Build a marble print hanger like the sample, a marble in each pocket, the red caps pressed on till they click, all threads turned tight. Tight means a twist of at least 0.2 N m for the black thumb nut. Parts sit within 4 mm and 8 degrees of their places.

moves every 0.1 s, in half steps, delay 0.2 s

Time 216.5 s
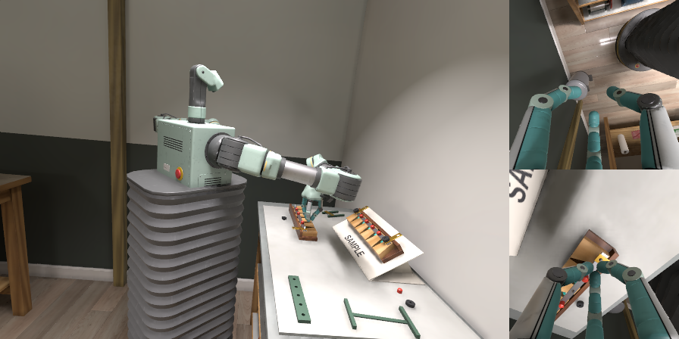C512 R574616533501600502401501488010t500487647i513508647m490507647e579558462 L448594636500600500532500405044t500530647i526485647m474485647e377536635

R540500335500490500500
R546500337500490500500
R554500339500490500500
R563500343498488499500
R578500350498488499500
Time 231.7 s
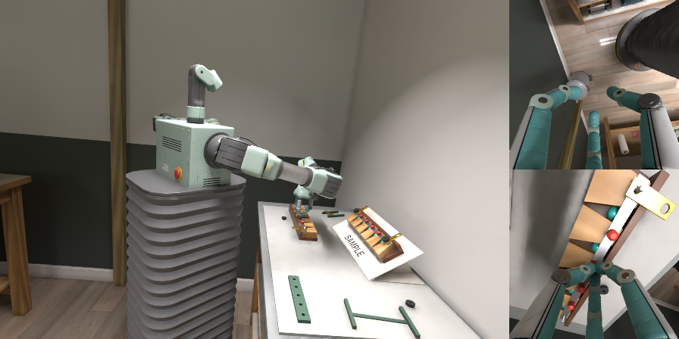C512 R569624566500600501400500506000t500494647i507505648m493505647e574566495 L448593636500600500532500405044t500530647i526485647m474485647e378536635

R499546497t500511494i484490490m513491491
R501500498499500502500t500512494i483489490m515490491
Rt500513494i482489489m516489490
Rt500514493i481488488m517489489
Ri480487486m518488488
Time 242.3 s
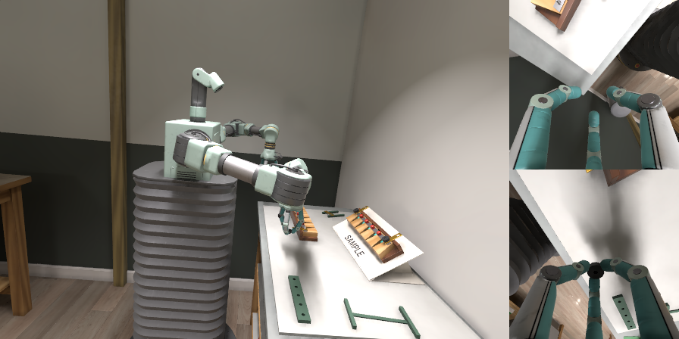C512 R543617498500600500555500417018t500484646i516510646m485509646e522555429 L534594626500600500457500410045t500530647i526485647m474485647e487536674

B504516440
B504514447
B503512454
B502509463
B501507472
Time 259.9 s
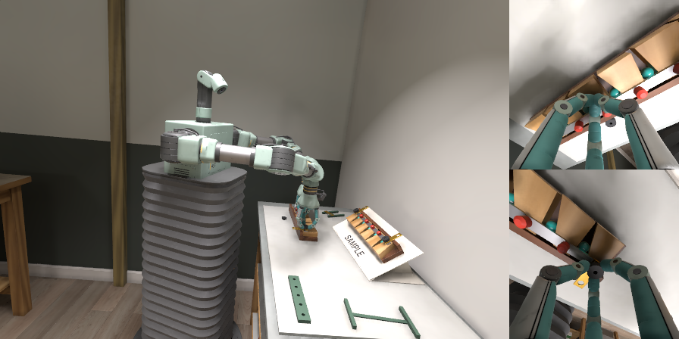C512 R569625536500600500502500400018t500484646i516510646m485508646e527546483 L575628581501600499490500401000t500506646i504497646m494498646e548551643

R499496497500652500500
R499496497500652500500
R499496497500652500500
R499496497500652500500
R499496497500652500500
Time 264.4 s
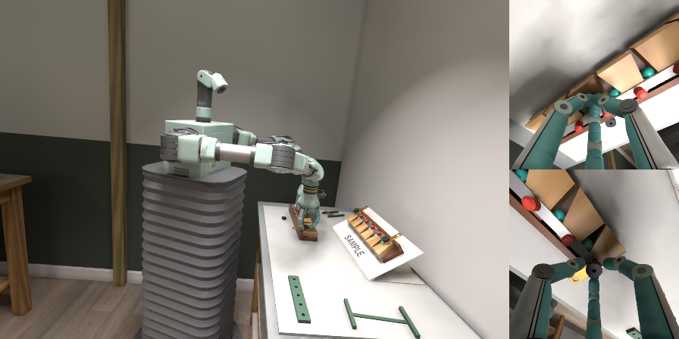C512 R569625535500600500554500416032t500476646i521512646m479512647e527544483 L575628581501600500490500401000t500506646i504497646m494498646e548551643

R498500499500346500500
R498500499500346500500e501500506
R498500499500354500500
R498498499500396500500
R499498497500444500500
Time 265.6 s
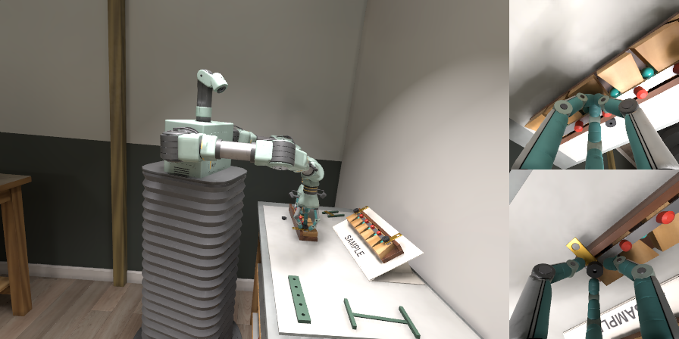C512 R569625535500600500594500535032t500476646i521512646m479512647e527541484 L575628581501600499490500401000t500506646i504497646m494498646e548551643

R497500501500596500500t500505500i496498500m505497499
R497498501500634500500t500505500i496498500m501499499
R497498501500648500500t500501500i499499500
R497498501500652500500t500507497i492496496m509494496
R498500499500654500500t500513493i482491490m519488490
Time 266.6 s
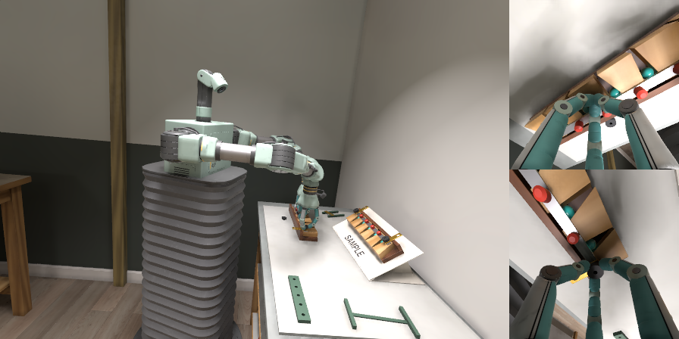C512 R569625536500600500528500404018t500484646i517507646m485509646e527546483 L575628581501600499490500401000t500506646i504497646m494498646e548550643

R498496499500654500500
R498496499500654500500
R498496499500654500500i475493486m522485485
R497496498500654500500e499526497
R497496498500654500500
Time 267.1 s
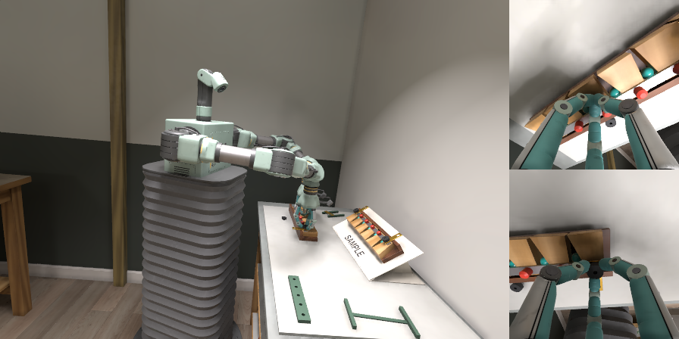C512 R569625536500600500426500432018t500484646i517507646m485509646e527549482 L575628581501600499490500401000t500506646i504497646m494498646e548550643

R497496498500654500500
R496496500500654500500 L494514501
R497496501499654502500
R496496500499654502500
R497496501500654500500e495532504
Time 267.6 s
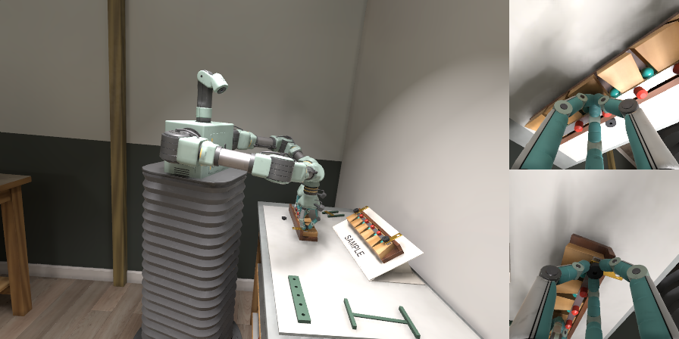C512 R570625536500600500403500526018t500484646i516508646m484508646e527554481 L575628581501600500490500401000t500506646i504497646m494498646e548551643

R496496500500654500500i476493486
R497496501500654500500
R497496501500654500500
R497496501500654500500 L494516501
R497496501500646500500t500513493i482493490m519490489
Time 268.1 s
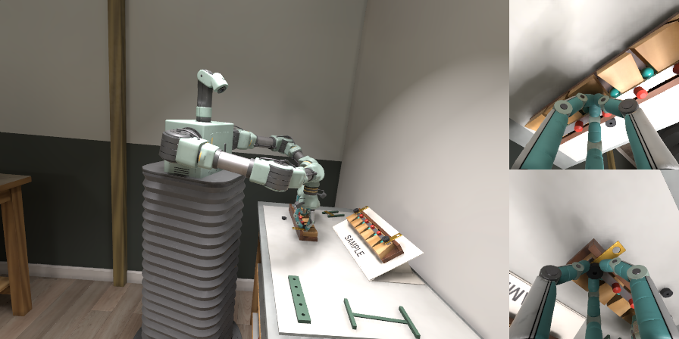C512 R569625535500600500480500598018t500484646i516509646m484508646e526560480 L575628581501600500490500401000t500506646i504497646m494498646e548551643

R497496501500604500500t500504498i493498497m507496497
R500496500500556500500t500499500i501500500m499500500
Rt500498500i502501500m498501500
Rt500497500i502502500m498501500
Rt500497500i503503500m497502500
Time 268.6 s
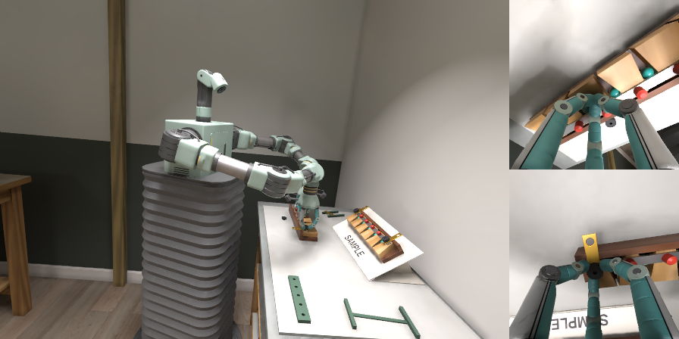C512 R569625535500600500563500577020t500483646i517509646m483509647e525565481 L575628581501600499490500401000t500506646i504497646m494498646e548551643

R498498499t500494500i504504500m497502500
Rt500495500i503502500
Rt500497500i501501500
hold
R498498499500492500500m500501500
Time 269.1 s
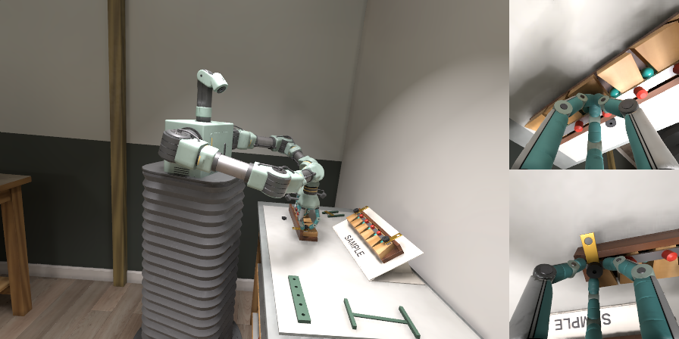C512 R569625536500600500565500576031t500477646i521512646m479511647e525565481 L575628581501600499490500401000t500506646i504497646m494498646e548551643

R498496499500452500500
R498496499500404500500
R498496499500366500500i500500501
R498496499500352500500
R498496499500348500500e504476500
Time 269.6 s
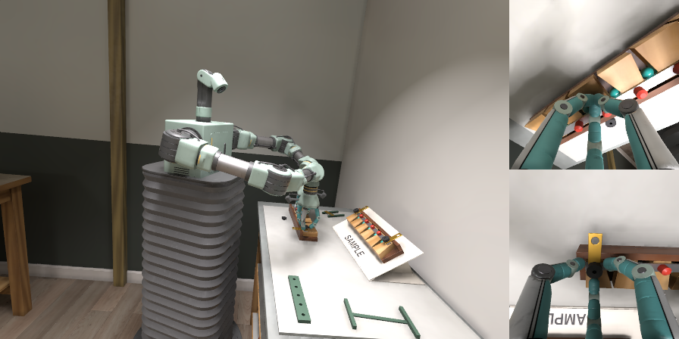C512 R569625536500600500527500596032t500476646i521512646m479512647e525562481 L575628581501600499490500401000t500506646i504497646m494498646e548551643

R498496499500346500500
R498498499500346500500
R498498499500346500500
R498498499500346500500
R498498499502346501500
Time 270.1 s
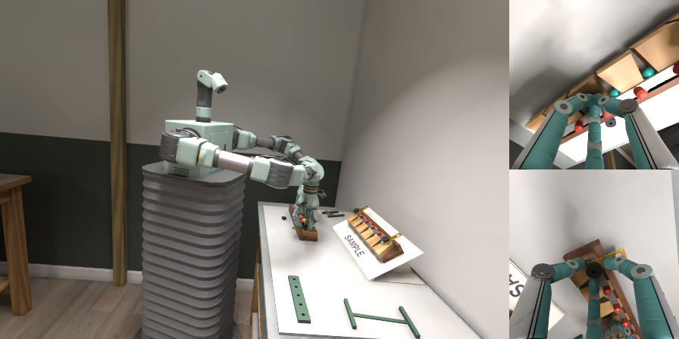C512 R569625535500600500426500567032t500476646i521512647m479512647e526556481 L575628581501600500490500401000t500506646i504497646m494498646e548551643

R498498499502346501500
R498498499500348500500
R498498499500348500500
R498498499501346498500
R498498499500346500500
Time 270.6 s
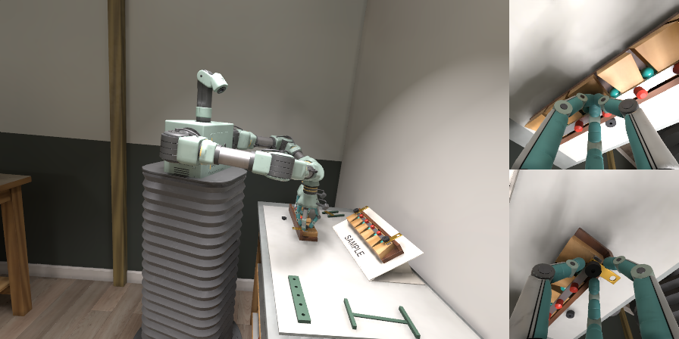C512 R569625536500600500407500464032t500476646i521512647m479512647e527550482 L575628581501600500490500401000t500506646i504497646m494498646e548551643

R498498499500346500500
R498498499500346500500
R498498499502346501500e501494506
R498498499502346501500
R498498499500346500500
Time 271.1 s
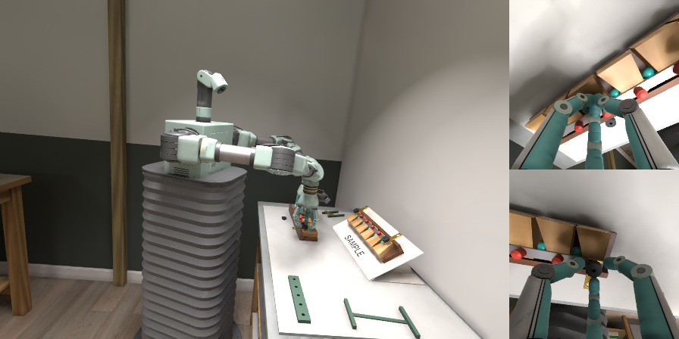C512 R569625536500600500480500402032t500476646i521512647m479512647e527546482 L575628581501600499490500401000t500506646i504497646m494498646e548551643

R498498499500346500500
R498498499500346500500
R498500499500346500500
R498500499500348500500
R498500499500346500500
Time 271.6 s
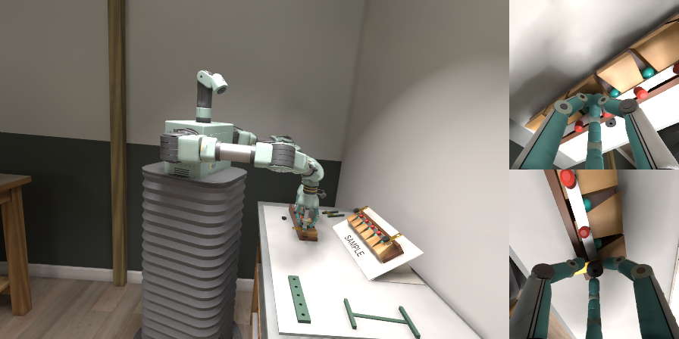C512 R569625536500600500585500448032t500476646i521512647m479512647e527543484 L575628581501600499490500401000t500506646i504497646m494498646e548551643

R498498499502356501500
R498498499502396501500
R499498497500444500500
hold
R498498499
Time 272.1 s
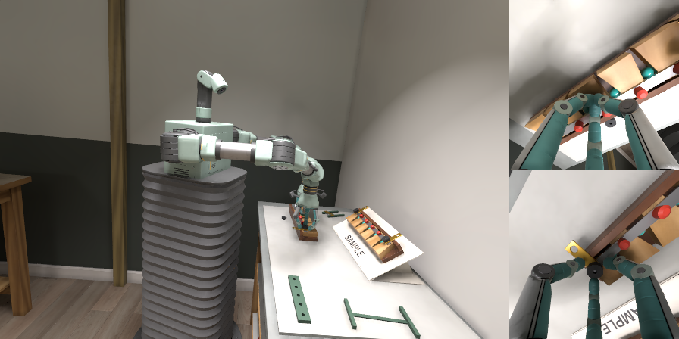C512 R569625536500600500595500531032t500476646i521512647m479512647e527541484 L575628581501600499490500401000t500506646i504497646m494498646e548551643

hold
hold
Rt500504500i495497500m504497500
hold
Rt500504500i495497499m504497500
Rt500504501i495497500m505497500
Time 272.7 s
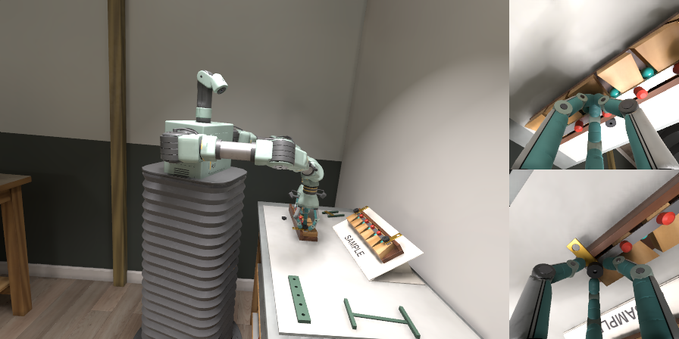C512 R569625535500600500594500535029t500478646i520511647m480511647e527541484 L575628581501600500490500401000t500506646i504497646m494498646e548551643

Rt500504501i499499500m505498500
R498500499t500505500m501500500
Rt500504498i494497497m506497497
Rt500510495i484491492m514492492
Rt500514492i479488488m520489488
Ri480489489m519489489
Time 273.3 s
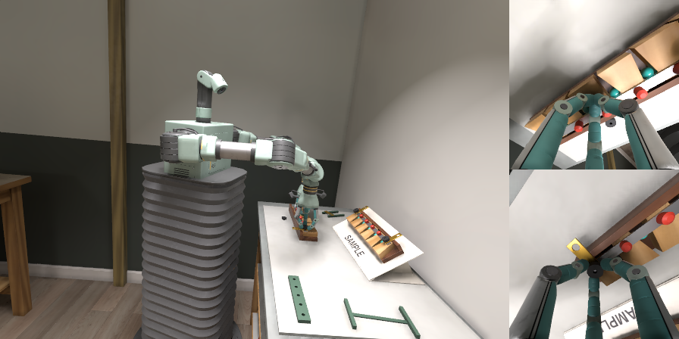C512 R569625535500600500594500535021t500482647i517510647m483509647e527541484 L575628581501600500490500401000t500506646i504497646m494498646e548551643

R498498499500526500500
R497498501500574500500i480489488m519490489
R497498501500618500500t500514493i479489488m520490489
R497498501500642500500
R497498501500650500500t500515492i478488486m522489487e499520494 Le500510496
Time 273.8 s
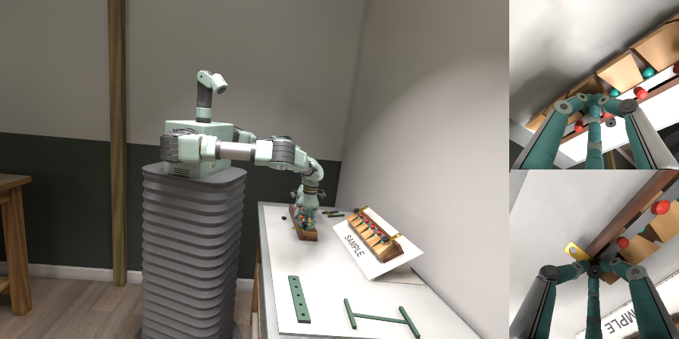C512 R569625536500600500599500513018t500484646i516509647m484508646e527541484 L575628581501600500490500401000t500506646i504497646m494498646e548551643

R497498501500654500500t500517491i475486484m524488485
R497496501500654500500t500518490i474486483m525488484
R499498502501654498500
R499498502500654500500t500518491i475486484m525488485
R500496500500654500500
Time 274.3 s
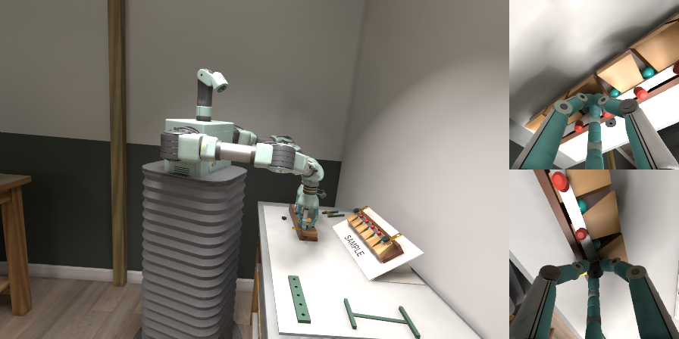C512 R569625536500600500548500412018t500484646i516509647m485508646e527545483 L575628581501600500490500401000t500506646i504497646m494498646e548551643

R500496500500654500500
R500496500500654500500
R498498499500654500500
R498498499500654500500
R498496499500654500500e498526496
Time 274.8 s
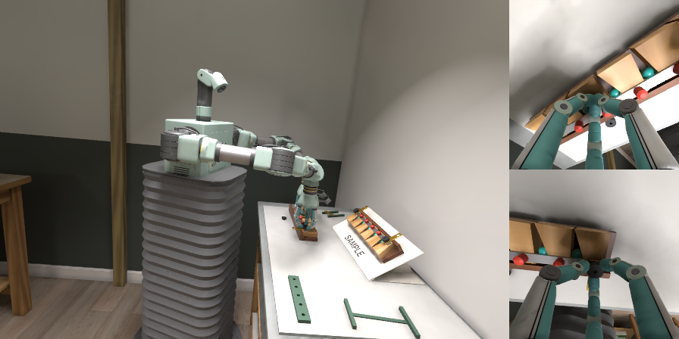C512 R569625536500600500452500412018t500484646i516509647m485508646e527547483 L575628581501600499490500401000t500506646i504497646m494498646e548551643

R498496499500654500500
R499498497500654500500t500518490i473488483m524489485
R499496497500654500500
R497496498500654500500 L494514501
R497496498500654500500
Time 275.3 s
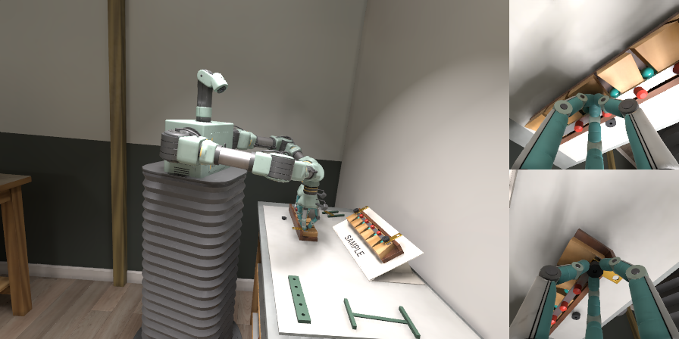C512 R570625536500600500400500504018t500484646i516508647m486508646e527552482 L575628581501600499490500401000t500506646i504497646m494498646e548551643

R497496498500654500500
R497496498500654500500
R496496500500654500500e494532501
R496496500500654500500
R496496500500654500500
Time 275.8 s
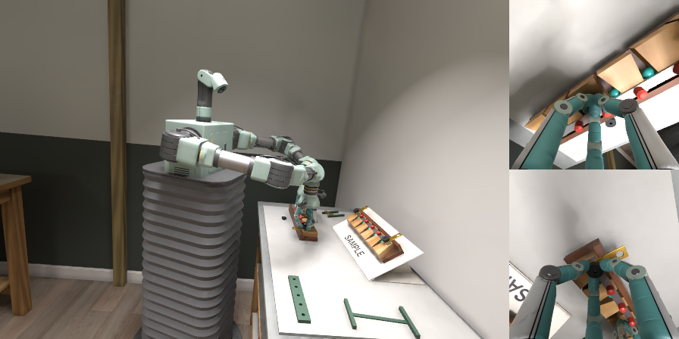C512 R570625535500600500469500595018t500484646i516509647m485508646e526558481 L575628581501600500490500401000t500506646i504497646m494498646e548551643

R496496500500654500500
R496496500500626500500t500509496i486493493m513494494
R497496501500580500500t500499500i500499500m501500500
R497496501t500498500i501501500m499501500
Rt500498500i502501500m498501500
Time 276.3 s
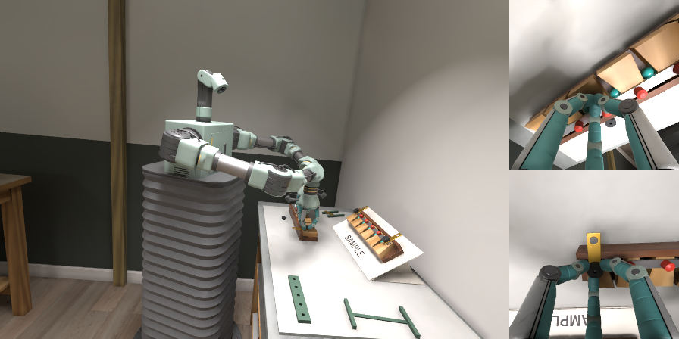C512 R569625535500600500558500581019t500483646i516509647m485508647e525563481 L575628581501600500490500401000t500506646i504497646m494498646e548551644

Rt500497499i502502499m497501499
Rt500495499i504503499m495503499
Rt500495500 L494516501
Ri502502500m497502500
R498498499501474498500
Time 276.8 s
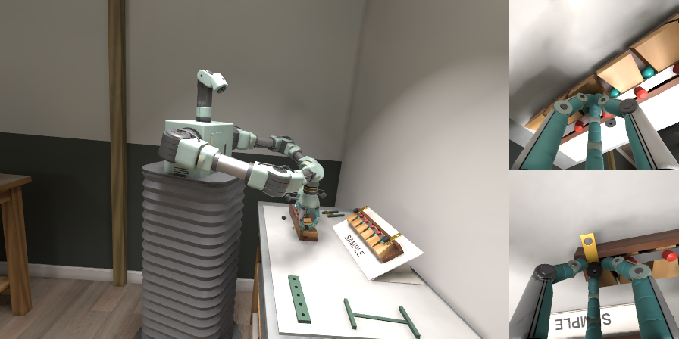C512 R569625536500600500565500576029t500478646i520511646m480511646e525564481 L575628581501600499490500401000t500506646i504497646m494498646e548551643

R498496499501426498500
R498496499500382500500
R499496497500356500500
R498498499500350500500e507474504
R498498499500348500500
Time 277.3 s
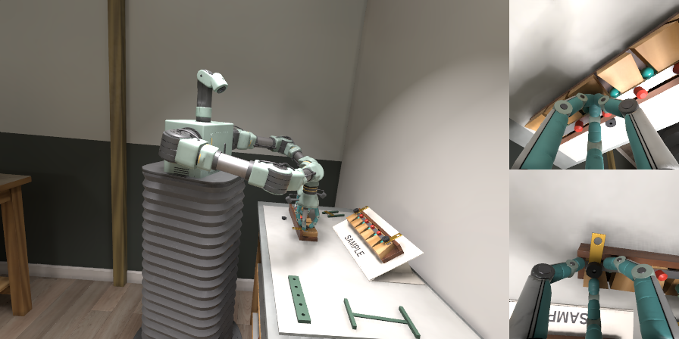C512 R569625536500600500527500596033t500476646i521512646m479512646e525562480 L575628581501600499490500401000t500506646i504497646m494498646e548551643

R498498499500346500500
R498496499500346500500
R498498499500346500500
R498498499500346500500
R498498499500346500500
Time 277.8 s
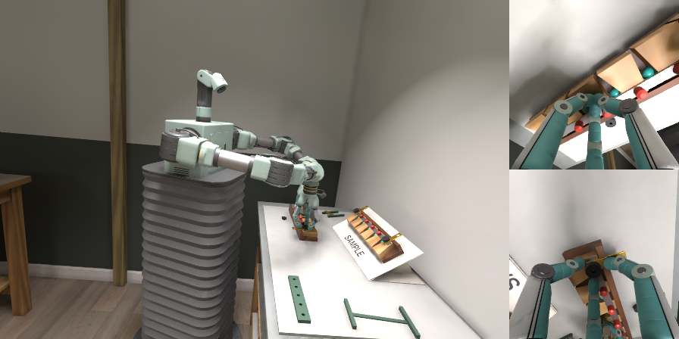C512 R569625535500600500419500559033t500475646i521512646m479512646e526554481 L575628581501600499490500401000t500506646i504497646m494498646e548551643

R498496499501346498500
R498498499501348498500
R498498499500348500500e501488506
R499498497500346500500
R500498500500346500500
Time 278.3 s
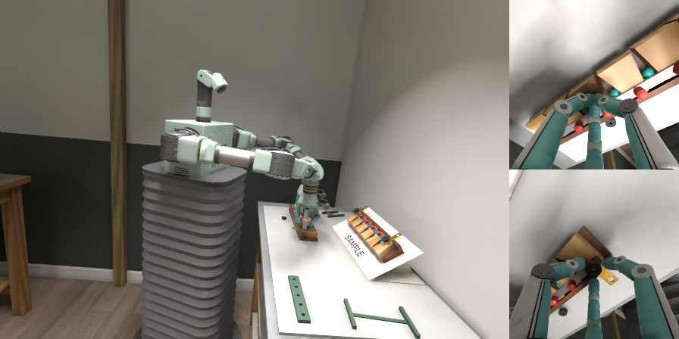C512 R569625536500600500407500464033t500475646i521512646m479512646e527550481 L575628581501600499490500401000t500506646i504497646m494498646e548551643

R499498497500346500500
R498498499500346500500
R498498499500346500500
R498498499500346500500
R498498499500346500500
